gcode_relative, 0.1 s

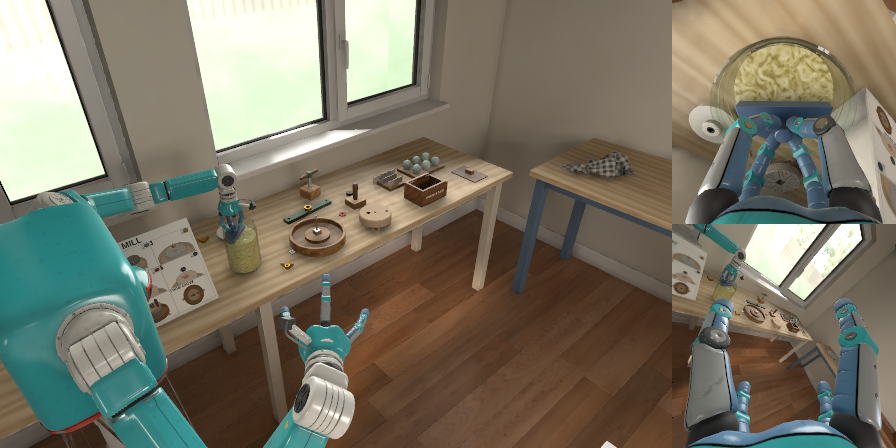R 370 -429 501, 59 80 -11, 80 -60 -7, 126, tips 0 -73 123, 72 0 123, 0 72 123, -72 0 123. L 553 425 172, -2 4 -100, -7 -100 -4, 11, tips 0 13 122, 13 0 123, 0 -12 122, -11 0 122. Base. Camera 29 -947 1103, 49 68 -55, 80 -60 -4

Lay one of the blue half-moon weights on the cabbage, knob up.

T2 G91 G1 X-0.1 Y0.2 Z0.4 A0.5 B0.4 C0.0 S14.8
T2 M100 (thumb) 0.0 1.5 0.2
T2 M100 (index) 1.5 0.0 0.2
T2 M100 (middle) 0.0 -1.2 0.3
T2 M100 (ring) -1.4 0.0 0.2
